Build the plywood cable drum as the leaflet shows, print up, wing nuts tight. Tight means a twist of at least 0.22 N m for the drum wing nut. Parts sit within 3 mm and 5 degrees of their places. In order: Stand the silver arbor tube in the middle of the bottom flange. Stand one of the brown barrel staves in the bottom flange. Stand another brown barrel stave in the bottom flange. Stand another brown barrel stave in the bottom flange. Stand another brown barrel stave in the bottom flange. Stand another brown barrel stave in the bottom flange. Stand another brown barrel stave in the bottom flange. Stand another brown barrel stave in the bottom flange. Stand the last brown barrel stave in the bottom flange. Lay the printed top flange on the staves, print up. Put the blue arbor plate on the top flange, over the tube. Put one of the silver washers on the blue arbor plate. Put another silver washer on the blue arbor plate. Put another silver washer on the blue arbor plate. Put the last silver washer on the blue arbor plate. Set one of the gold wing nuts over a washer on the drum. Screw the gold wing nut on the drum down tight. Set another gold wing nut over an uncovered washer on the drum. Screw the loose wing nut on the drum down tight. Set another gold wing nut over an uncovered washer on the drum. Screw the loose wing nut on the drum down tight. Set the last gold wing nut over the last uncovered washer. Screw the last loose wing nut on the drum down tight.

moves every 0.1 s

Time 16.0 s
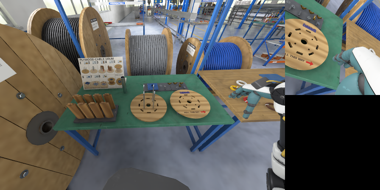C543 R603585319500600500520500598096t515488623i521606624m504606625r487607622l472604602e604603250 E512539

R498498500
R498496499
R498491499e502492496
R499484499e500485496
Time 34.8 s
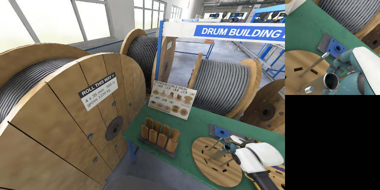C539 R626655311499600501550500587028t515525624i523569625m506568625r490543556l478542551e603614210 E512539

hold
R498500500t501514496i499492498m500493498
Rt501500500i500499500m500499500
Rt500498500i500502500m500502500
Rt500496500i500504500m500504500
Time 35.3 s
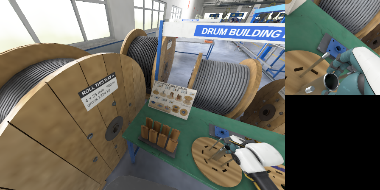C539 R625655311499600501550500587031t515523624i523570626m506569625r490543556l478542551e603614210 E512539

Rt500493500i500508500m500508500r500499502l500499501
Ri500507500m500508500r500500504l501497503
Rt500496500i500503500m501505500r500499504l500499504
R499498501t500499500m501501500r500498506l500499503
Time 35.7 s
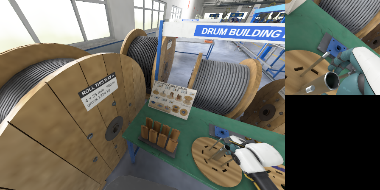C539 R625656311499600501550500587046t515517624i523577626m506577625r490542559l478540554e602615210 E512539

Rr500498505l501499505
Rt500501500m500499500r500499504
R499497500l501500504
R499494500r500500502l500500502
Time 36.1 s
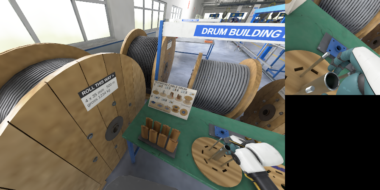C539 R625655311499600501550500587044t515517624i523577626m506577625r490540565l479539558e603614210 E512539

R499489501
R499483501
R499479501
R499479500
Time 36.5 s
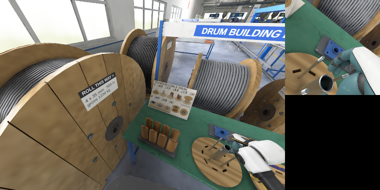C539 R625649311499600501550500587044t515517624i523577626m506577625r490540566l479539560e607609209 E512539

R499481500
R499485501
R498491501
hold
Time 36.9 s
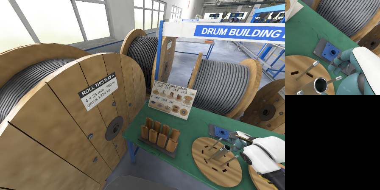C539 R625644311499600501550500587044t515517624i523577626m506577625r490540566l479539560e612602209 E512539

hold
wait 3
R500499501
hold
hold
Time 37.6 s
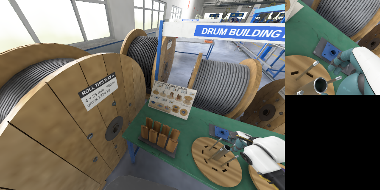C539 R626644311499600501550500587044t515517624i523577626m506577625r490540566l479539560e612602208 E512539

hold
B497499503
B490496512
B480492525
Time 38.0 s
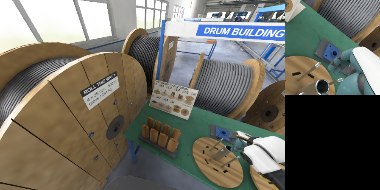C539 R626644311499600501550500587044t515517624i523577626m506577625r490540566l479539560e612601207 E512539

B470488536
B463484544
B459482549
B459483548
